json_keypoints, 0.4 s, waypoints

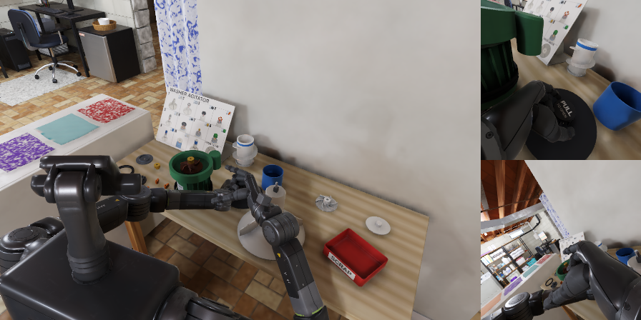R 437 -90 345, 0 98 -20, 96 6 28, 72, tips 15 -12 123, 15 106 124, 6 44 74, -10 40 67, -21 39 60. L 747 -39 30, 62 -45 -65, -59 -81 0, 44, tips 16 -7 124, 16 -88 126, 6 -43 69, -10 -41 60, -22 -40 55. Base. Camera -159 -366 928, 75 28 -61, 36 -93 2
{"right": {"points": [436.9, -207.3, 368.7, 392.5, -92.5, 331.6, 480.6, -87.0, 357.6], "thumb": [15.1, -12.3, 123.0], "index": [15.3, 105.6, 123.8], "middle": [6.0, 43.8, 74.3], "ring": [-10.0, 40.0, 66.6], "little": [-21.0, 38.7, 59.7]}, "left": {"points": [673.2, 14.5, 107.5, 728.5, -65.3, 30.0, 766.0, -13.5, 29.9], "thumb": [16.0, -6.7, 124.3], "index": [15.9, -88.5, 125.5], "middle": [6.4, -42.7, 69.3], "ring": [-10.2, -41.5, 60.0], "little": [-21.8, -40.0, 54.5]}, "base": [0.0, 0.0, 0.000]}

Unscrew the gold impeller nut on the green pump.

{"right": {"points": [436.8, -207.4, 368.9, 392.7, -92.7, 331.7, 480.4, -87.1, 357.7], "thumb": [14.9, -12.0, 123.1], "index": [15.6, 105.7, 124.2], "middle": [6.0, 43.8, 74.2], "ring": [-10.1, 40.2, 66.4], "little": [-20.7, 38.6, 59.8]}, "left": {"points": [673.3, 14.1, 138.3, 729.1, -64.9, 60.8, 765.6, -14.4, 60.7], "thumb": [15.4, -7.5, 124.4], "index": [15.2, -86.0, 125.5], "middle": [6.4, -43.7, 74.0], "ring": [-10.2, -41.5, 64.9], "little": [-21.4, -39.2, 58.6]}}
